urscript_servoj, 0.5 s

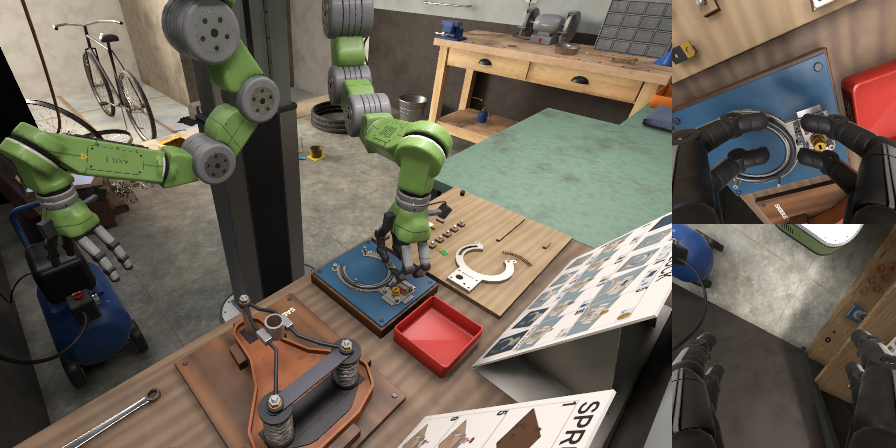R joints 92 -32 67 81 111 158 -11, 69 -525 845, 0 0 -100, 87 50 0, 126, tips 18 -74 147, 18 74 147, -18 74 147, -18 -74 147. L joints -30 15 55 36 136 131 -40, 521 -83 859, -2 -7 -100, 92 -40 1, 27, tips 18 21 131, 18 -22 131, -18 -21 131, -18 21 131. Torso joints 667. Base. Camera 838 -564 1365, -59 57 -58, 69 72 1
servoj([1.6068, -0.5554, 1.1684, 1.4193, 1.9331, 2.7652, -0.1971]) # right
rq_move(0) # right
set_thumb([0.018, -0.074, 0.147]) # right
set_index([0.018, 0.074, 0.147]) # right
set_middle([-0.018, 0.074, 0.147]) # right
set_ring([-0.018, -0.074, 0.147]) # right
servoj([-0.5322, 0.2539, 0.9610, 0.6226, 2.3797, 2.2899, -0.6903]) # left
rq_move(201) # left
set_thumb([0.018, 0.021, 0.131]) # left
set_index([0.018, -0.022, 0.131]) # left
set_middle([-0.018, -0.021, 0.131]) # left
set_ring([-0.018, 0.021, 0.131]) # left
set_torso([0.667])
set_base([0.000, 0.000, 0.0000])

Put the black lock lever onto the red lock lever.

servoj([1.6061, -0.5544, 1.1670, 1.4201, 1.9336, 2.7645, -0.1959]) # right
servoj([-0.4946, -0.1150, 1.3340, 0.6190, 2.2912, 2.3555, -1.4840]) # left
set_base([0.000, 0.000, 0.0001])
